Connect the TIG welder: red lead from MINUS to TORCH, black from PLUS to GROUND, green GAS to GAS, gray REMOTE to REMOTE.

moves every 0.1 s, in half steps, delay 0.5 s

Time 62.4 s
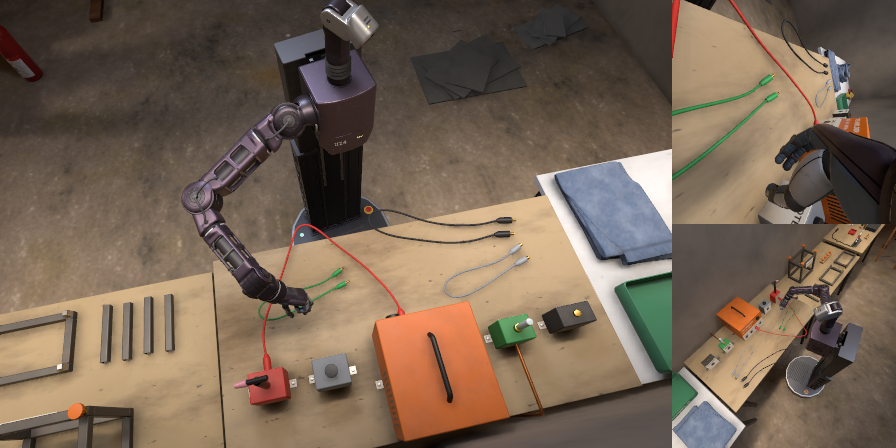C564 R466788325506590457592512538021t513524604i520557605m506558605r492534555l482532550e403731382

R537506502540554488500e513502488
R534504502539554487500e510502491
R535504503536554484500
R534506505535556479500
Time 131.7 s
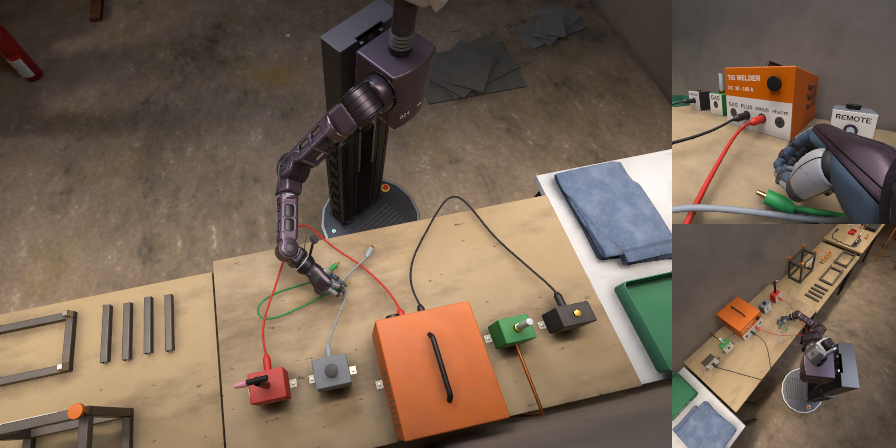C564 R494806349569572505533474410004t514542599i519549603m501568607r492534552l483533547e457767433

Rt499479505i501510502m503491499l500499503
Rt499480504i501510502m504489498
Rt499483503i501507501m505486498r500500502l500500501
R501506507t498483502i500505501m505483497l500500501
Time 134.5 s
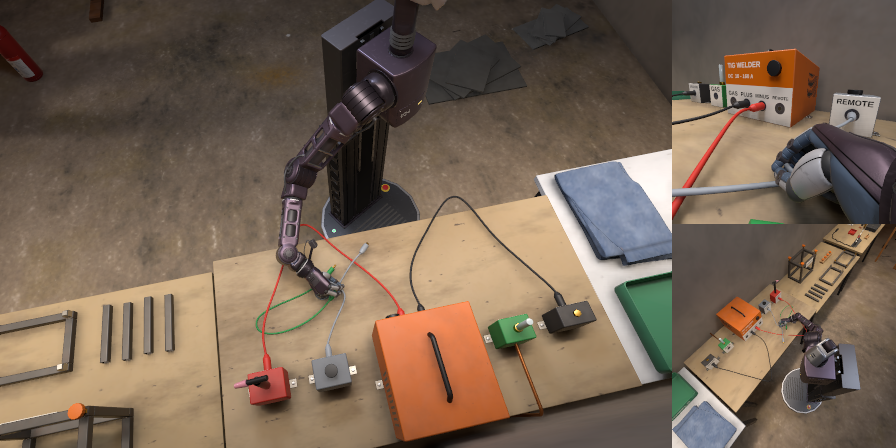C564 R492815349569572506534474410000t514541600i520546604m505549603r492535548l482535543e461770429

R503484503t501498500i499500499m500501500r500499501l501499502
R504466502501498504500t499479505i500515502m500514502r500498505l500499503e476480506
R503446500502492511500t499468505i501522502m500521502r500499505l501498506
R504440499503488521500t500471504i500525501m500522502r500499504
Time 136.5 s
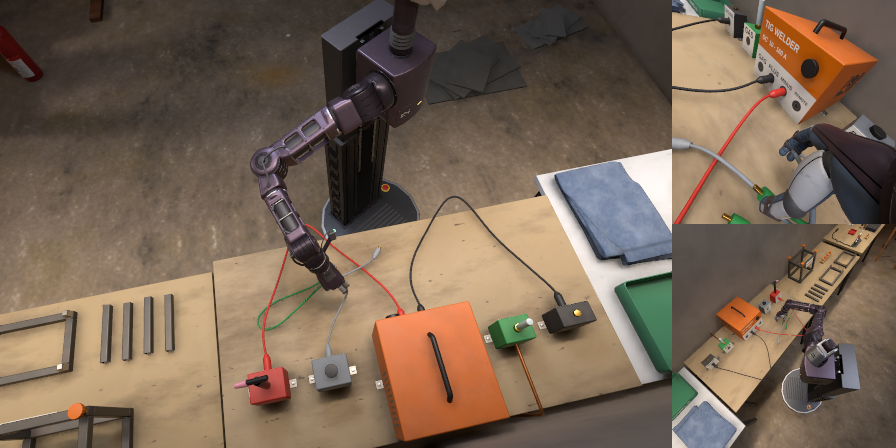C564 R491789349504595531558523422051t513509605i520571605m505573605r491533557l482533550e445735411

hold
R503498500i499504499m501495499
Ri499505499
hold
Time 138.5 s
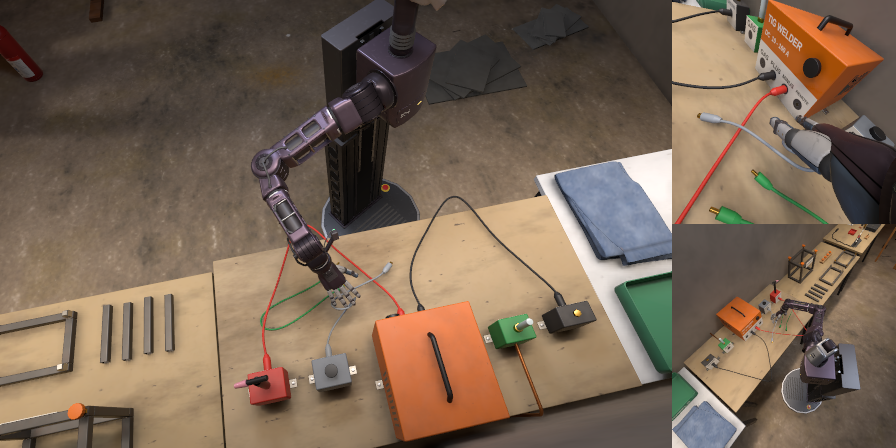C564 R491788348502595531559524423042t558573573i529623578m505633580r481628571l459604569e445735411

Rm499497503r499496508
Rr500495508
Rr501495507
Rr501496506
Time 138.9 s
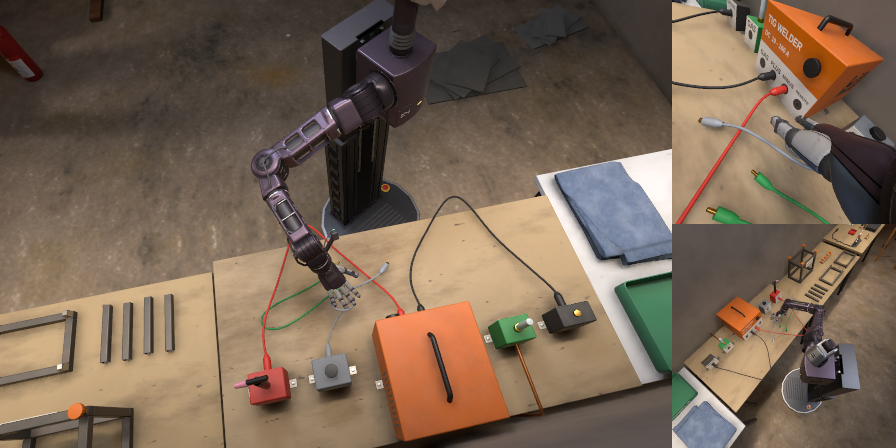C564 R491788348502595531559524423042t558574573i529623578m505633580r480630568l458604569e445735411

Rm499500500r501499502
Rm499501500r501501499
hold
Rm499501500r500501498
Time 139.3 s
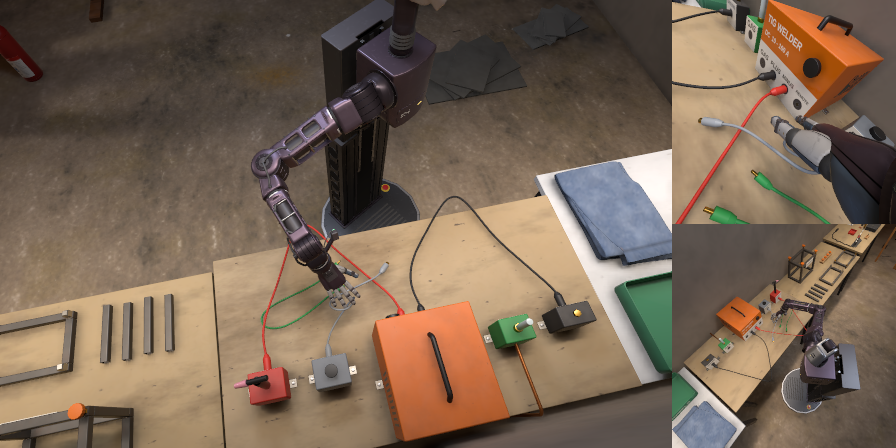C564 R490788348502595531559524423040t558574573i529623578m505631583r479626576l458604569e445735411

hold
hold
hold
Rm500502498
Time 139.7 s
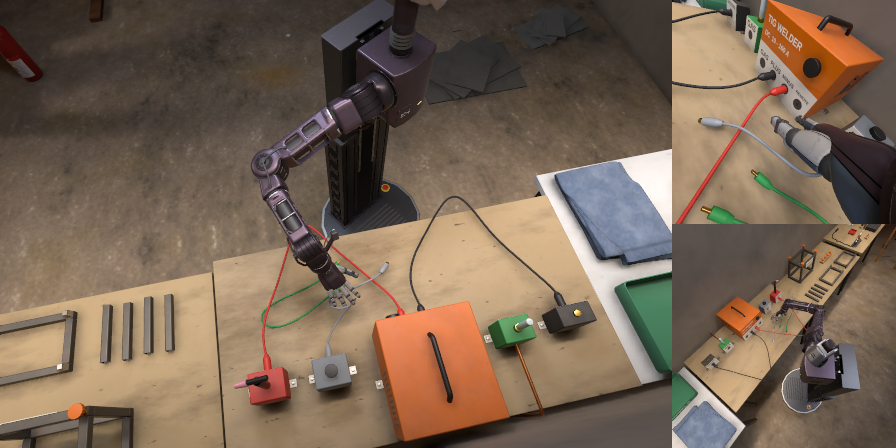C564 R490788348502595531559524423041t558574573i529623578m505631583r481623581l458604569e445735411

hold
Rm500502497
hold
hold
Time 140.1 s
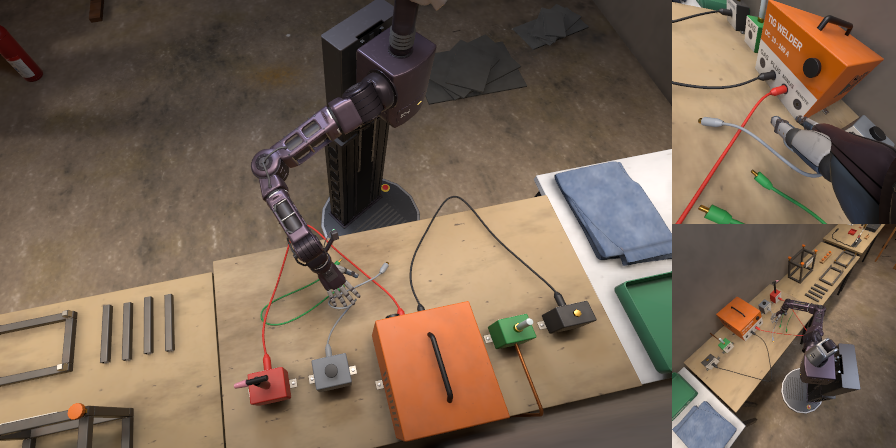C564 R490788349502595531559524423040t558574573i529623578m504631584r481622582l458604569e445735411

hold
hold
hold
Rm500499501
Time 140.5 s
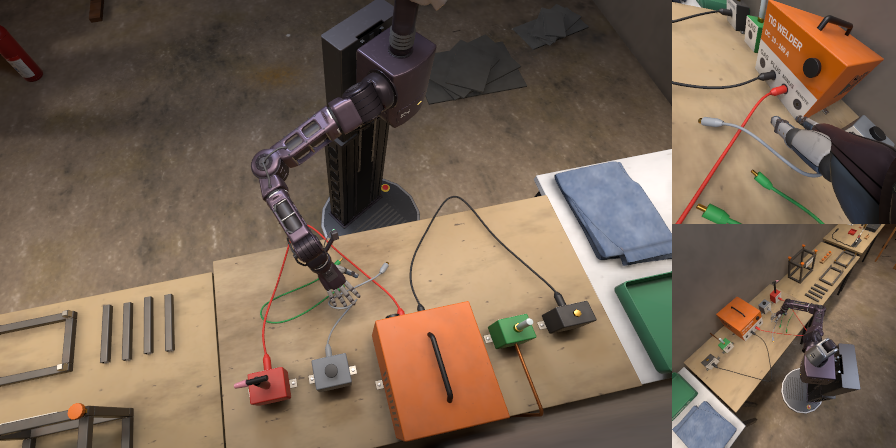C564 R490788348502595531559524423041t558574573i529623578m505632582r481622582l458604569e445735411

hold
hold
hold
hold
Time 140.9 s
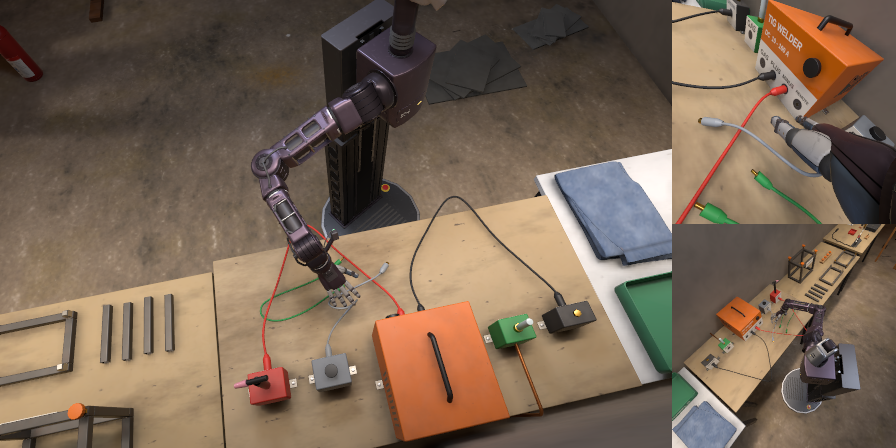C564 R490788348502595531559524423042t558574573i529623578m505633581r481622582l458604569e445735411

hold
hold
hold
hold
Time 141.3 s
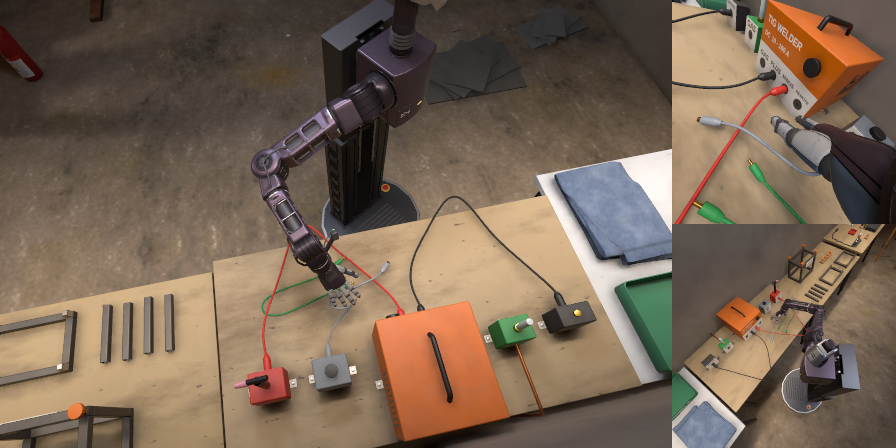C564 R490788349502595531559524423041t558574573i529623578m505632582r481622582l459604569e445735411

hold
hold
hold
hold
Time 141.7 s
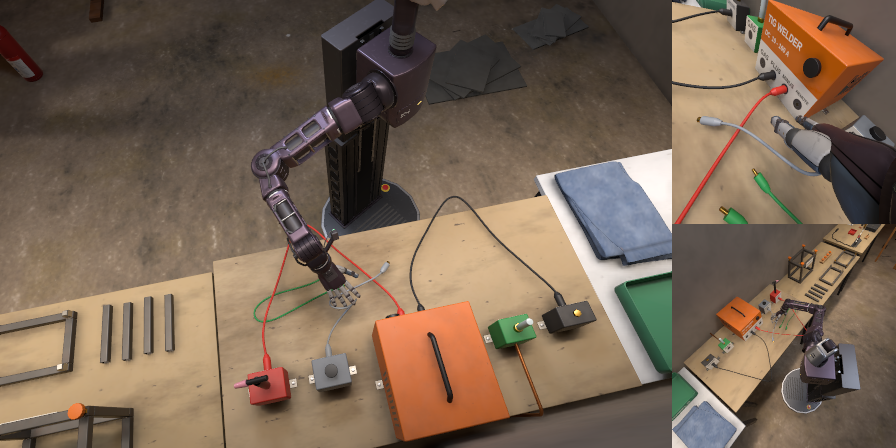C564 R490788349502595531559524423041t558574573i529623578m505632582r481622582l459604569e445735411

hold
hold
hold
hold
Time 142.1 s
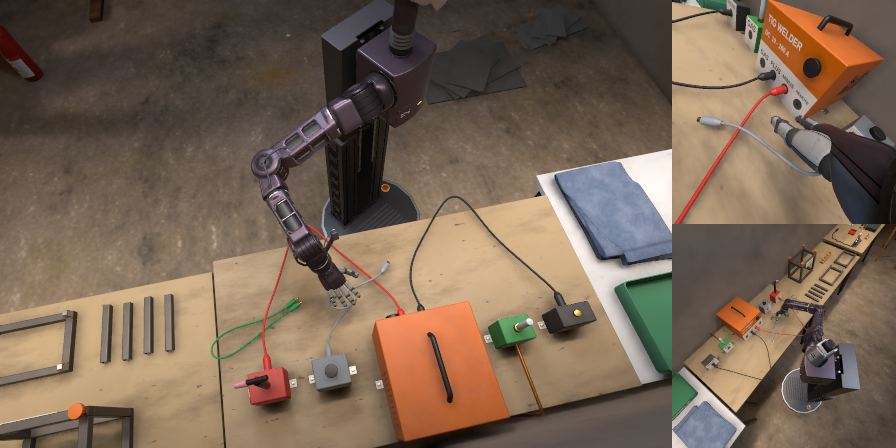C564 R490788348502595531559524423041t558574573i529623578m505632582r481622582l459604569e445735411

hold
hold
hold
R501484507497500500500m500499501
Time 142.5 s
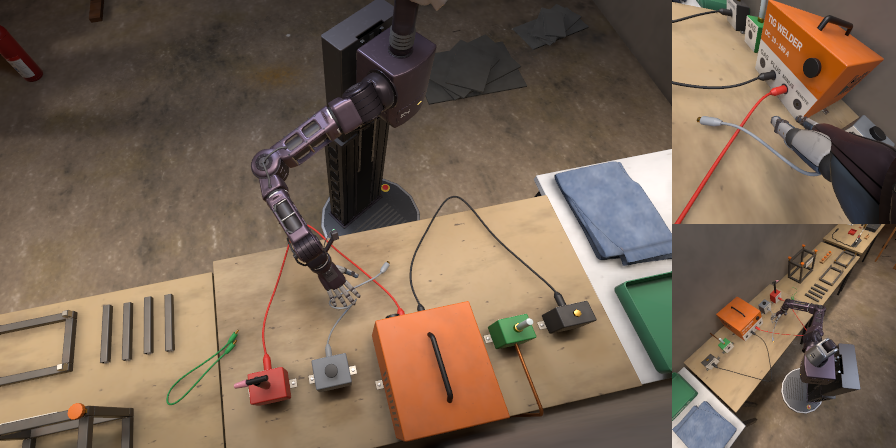C564 R490788348502595531559524423041t558574573i529623578m505632582r481622582l459604569e445735411

R499466514496500498500
R501444526496500493500m500499502
R508434533497500487500m500499502
R522432537500496479500m500500501
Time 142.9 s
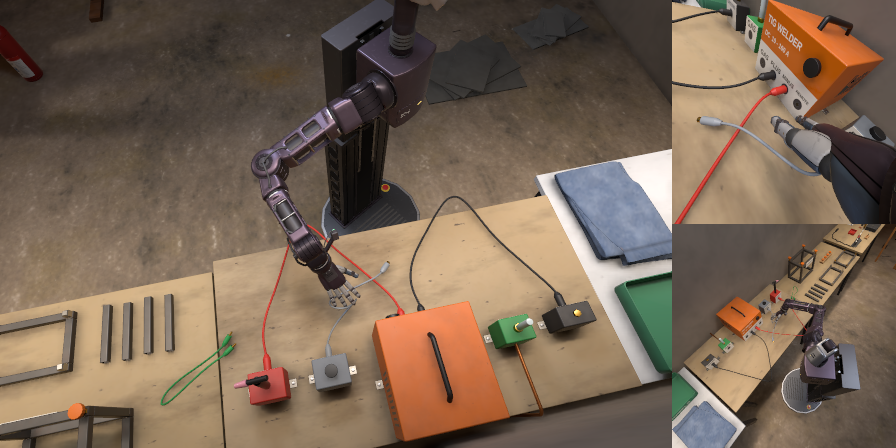C564 R490788349502595531559524423041t558574573i529623578m505632582r481622582l459604569e445735411

R536440535503492470500m500501499
R541454531506490471500
R536470522506492476500
R522484513504496486500
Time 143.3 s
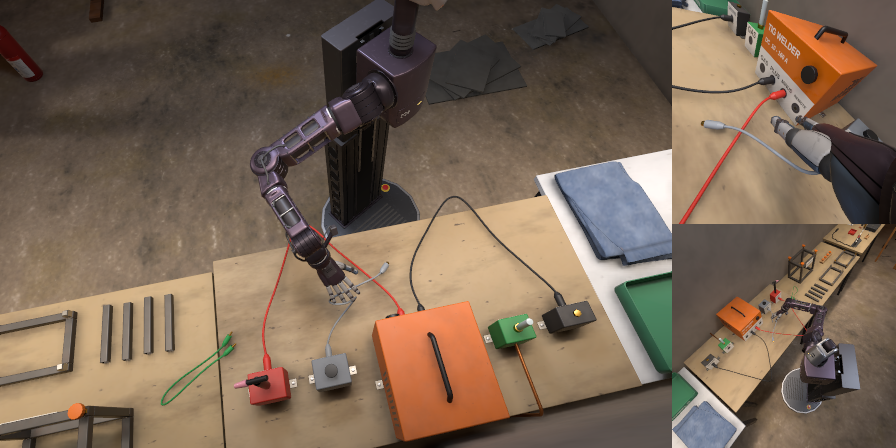C564 R490783350504596529559522422041t558574573i529623578m505631583r481622582l459604569e444736414

R511492506
hold
hold
hold
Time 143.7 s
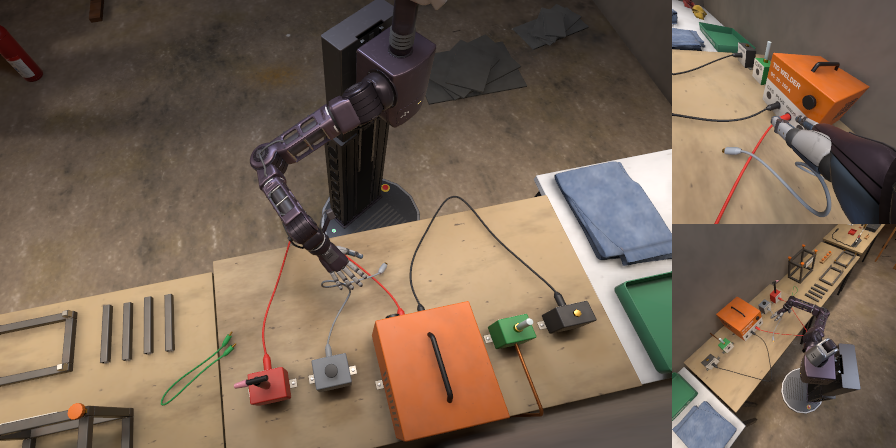C564 R496772357518594530565512425041t558574573i529623578m505632583r481622582l458604569e443740419

hold
hold
Rt503492506i499496506m500498502
Rt502467521i496487515m500491510r502482514l501494507
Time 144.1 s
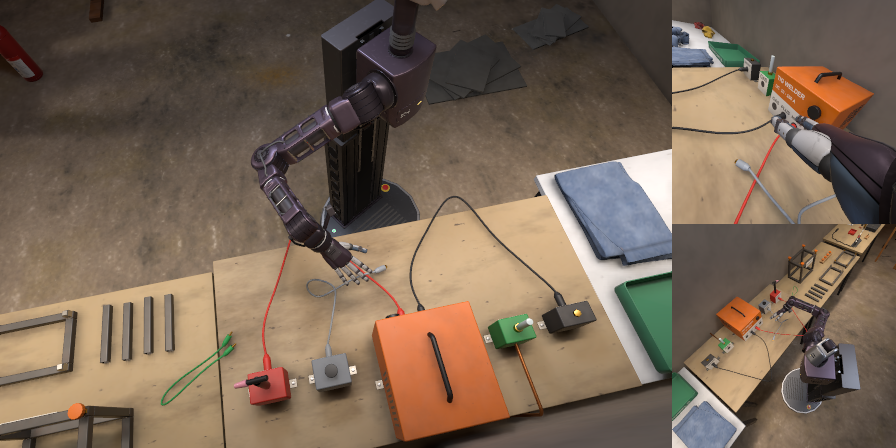C564 R498770359523592532567509426041t558574573i529623578m505632582r481622582l458604569e443741419

Rt483440531i493474522m500474519r507440517l509468519
Rt457428525i493473520m500467519r510416490l520438507
Rt459445512i495479512m500469512r508433459l521438477
Rt468468500m500481504l511460463
Rl505488473
Rt493495498r500500494l503500490
Rr500500498l501501497
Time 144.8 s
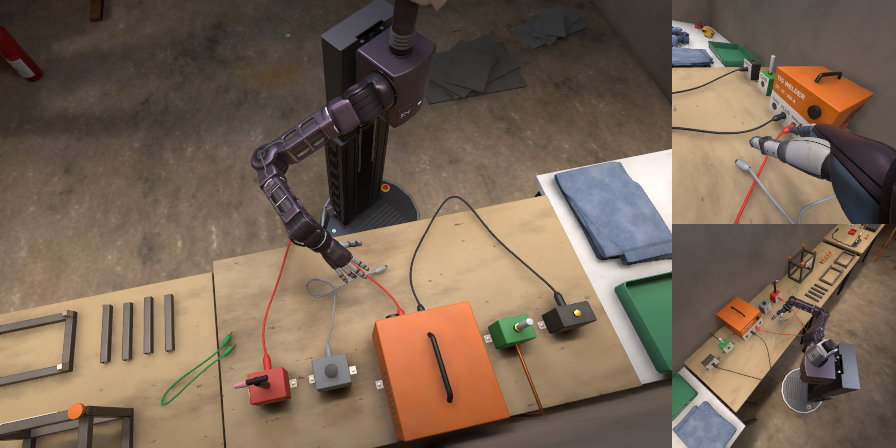C564 R498770359523592532567509426063t554533598i524604597m505615598r485583601l464585584e443741419

B498497501
Rl501500499 B495492501
B492485502
B488478503
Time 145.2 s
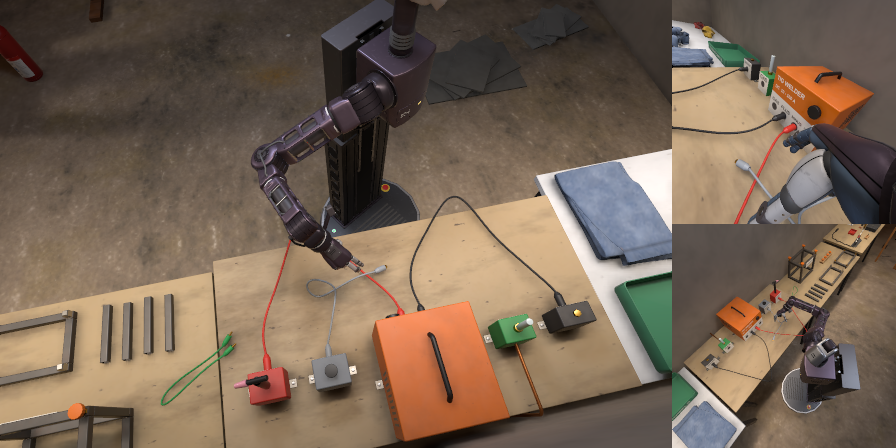C564 R498770359523592532567509426081t515490604i520589604m505590605r491534557l481532552e443741419

B484472505
B481466506
B478461507
B475456507
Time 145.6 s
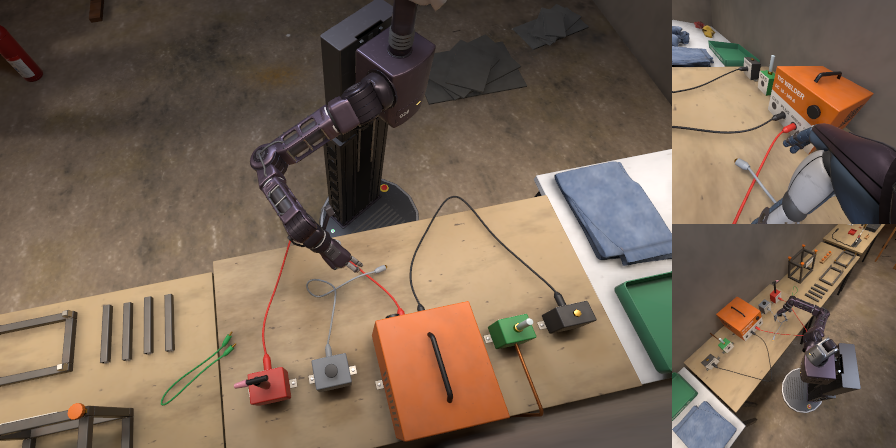C564 R496769358523592532567509426081t513490603i520589604m505589605r491534556l482533550e440741418

B473452508
B471447509
B469443510
B467441510
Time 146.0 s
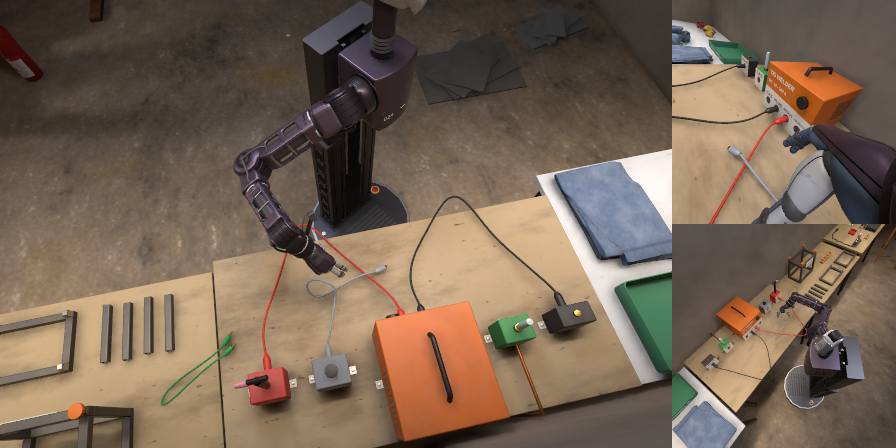C564 R483769354522592533568509427081t513490603i520589604m505589605r492534556l482533550e426741413

B466439510
B464436510
R501500501 B464436511
B464436511
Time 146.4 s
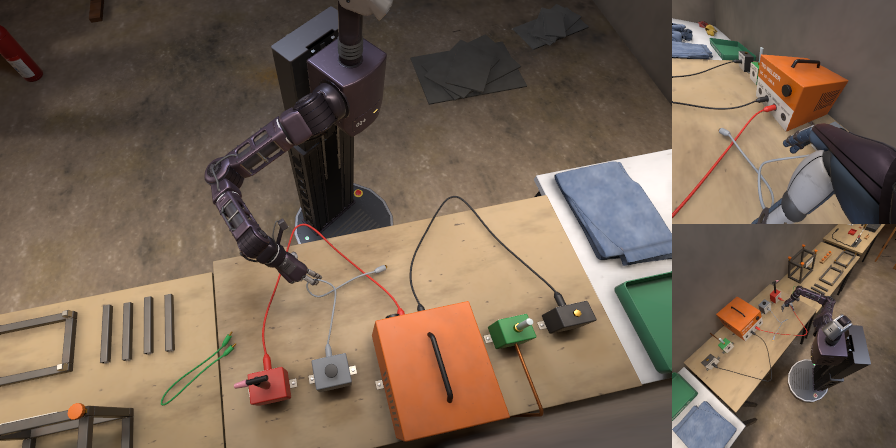C564 R466769348522592533570509429081t513490603i520589604m505589605r492534556l482533550e411741407

B465436511
B465437510
B465438510
B467441510
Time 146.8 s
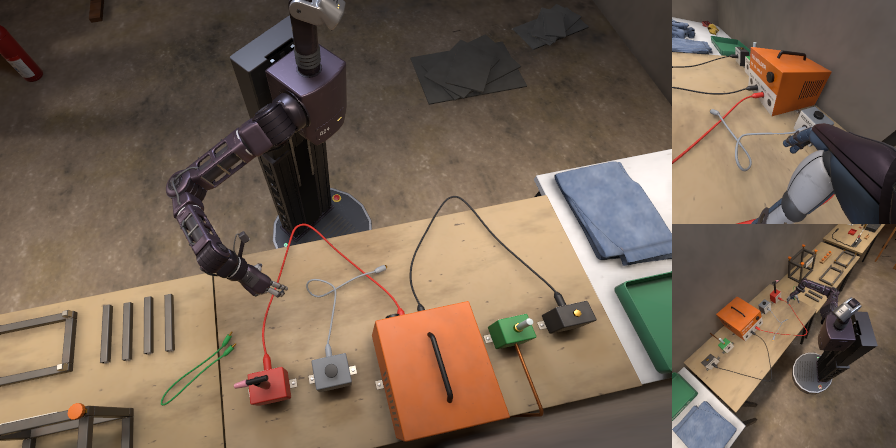C564 R441770340521592534572509431081t513490603i520589604m505589605r492534556l482533550e385741397

B468443510
B470446509
B473451508
B476455507
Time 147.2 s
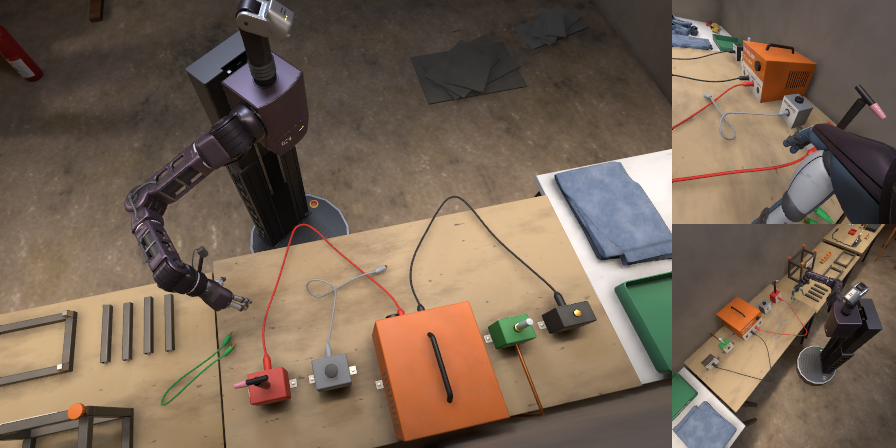C564 R417770330520592534574509433081t513490603i520589604m505589605r492534556l482533550e359741386

B478460507
B481466506
B484472505
B487478504
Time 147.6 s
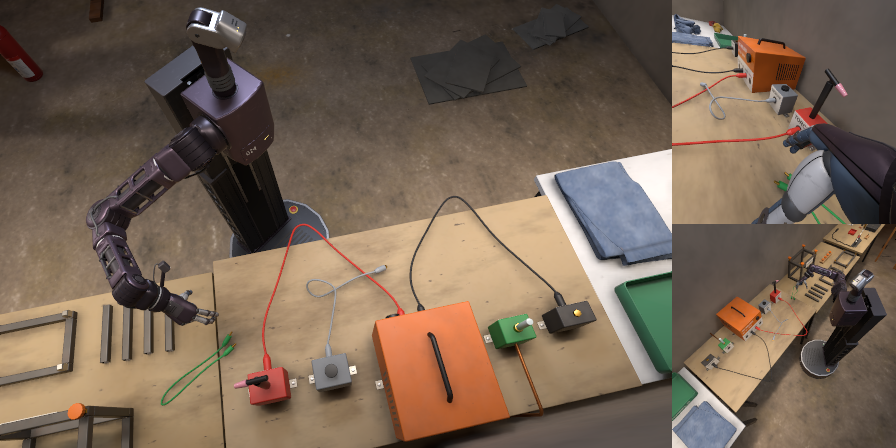C564 R395770321519592535575509435081t513490603i520589604m505589605r492534556l482533550e335741375

B491484503
B494490501
hold
hold
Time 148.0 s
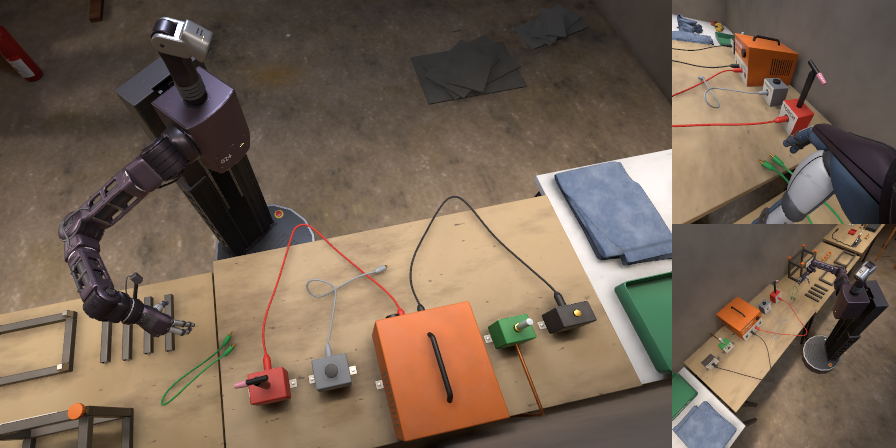C564 R380770314518592535577509437081t513490603i520589604m505589605r492534556l482533550e316741365

hold
hold
hold
hold
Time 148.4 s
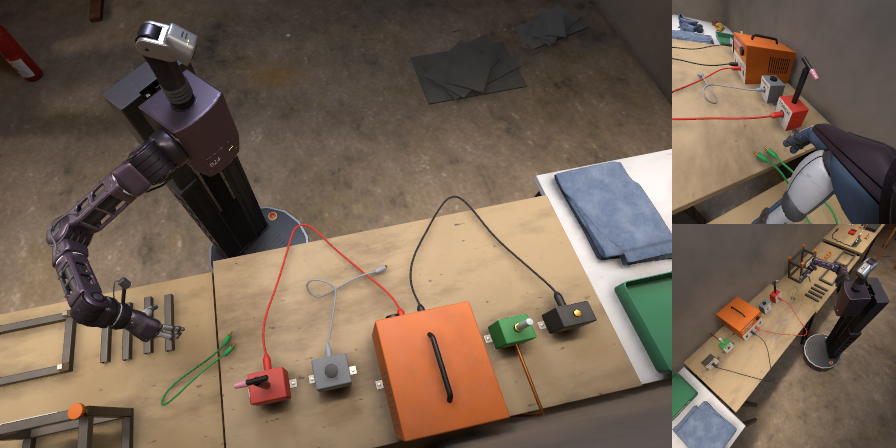C564 R375770312518592535577509437081t513490603i520589604m505589605r492534556l482533550e312741363

hold
hold
hold
hold
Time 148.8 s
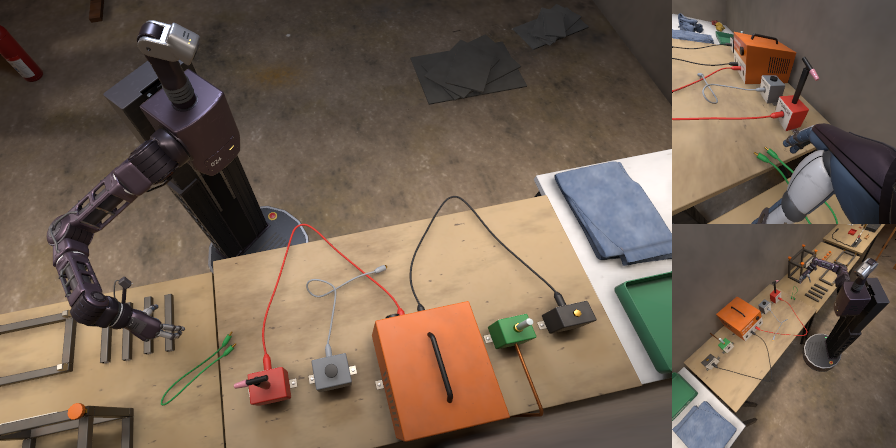C564 R376770312518592535577509437081t513490603i520589604m505589605r492534556l482533550e312741363

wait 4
R508522500499502490500t500517501i500485501m500487500
R517546498498502480500
R528576489499504466500t500515501i500486500m500487500
R537592478498506459500t500514500i500488500m500488500
R542600454500510457500t500515500i500487500m500488500
R546596435501512459500t500514500i500488500m500488500
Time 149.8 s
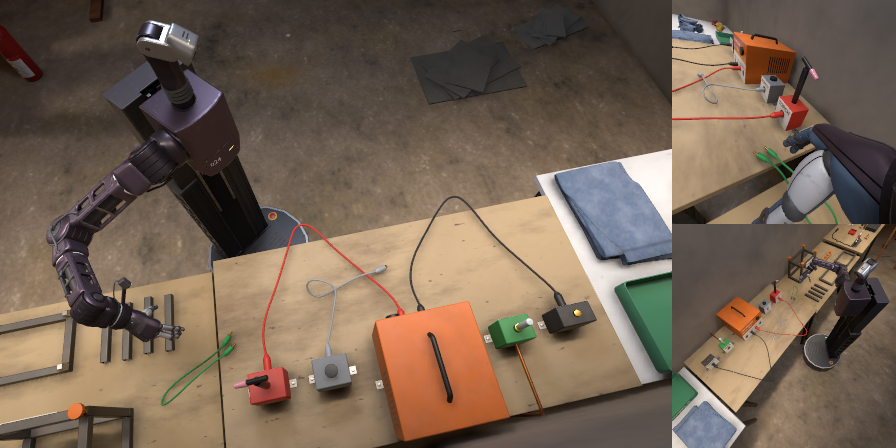C564 R375770312518592535577509437081t513490603i520589604m505589605r492534556l482533550e312741363

R546584419501510465500t500504500m500488500
R543572419502510472500t500502500i500495500m500495500
R534554433500508479500t500502500i500496500m500495500
R524538452501506486500i500499500m501500500r500500499
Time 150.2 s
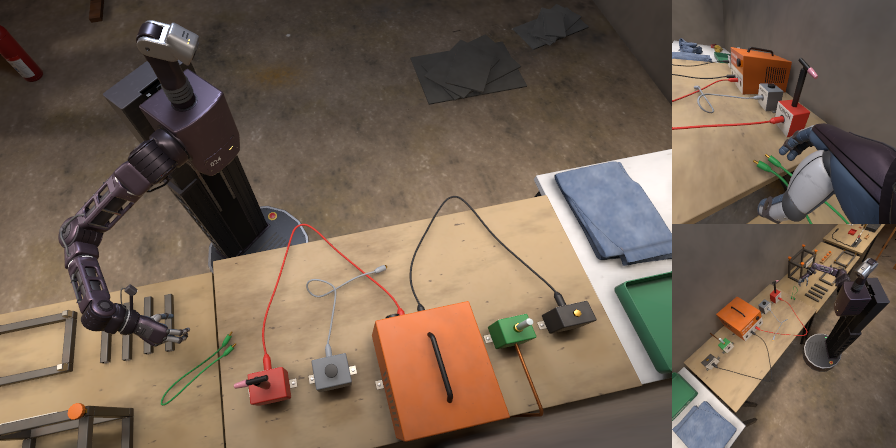C564 R380781310535587535576495435052t513508604i520571605m505574605r492534556l482533550e315750367

R514518474499504493500t500510498i499496499m500495499r500500498l500500498
R506506489t500503500i500498500m500498500r500500499l500500499
Rt501509498i499494499m500495499r500501499l500500499
Rt500496501i500501501m500501501r500500501l500500501
